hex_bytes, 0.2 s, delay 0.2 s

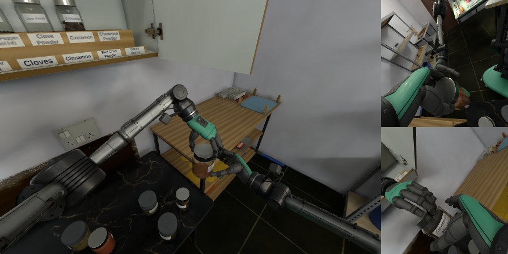R 87 420 371, -98 7 17, 17 -1 99, 96, tips 15 -14 122, 21 108 123, 4 108 125, -13 109 120, -28 106 101. L 46 377 373, 1 100 -1, -91 1 40, 66, tips 15 -9 125, 21 -90 126, 4 -90 125, -12 -83 122, -28 -86 109. Base. Head 0 36. Camera 1528, 0 58 81, 100 0 0

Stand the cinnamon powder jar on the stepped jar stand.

80780488E80080080000B8008008008008008008008008008008008008008008008008008008008007F8785800800800800800800800800800800800800800800800800800800800800
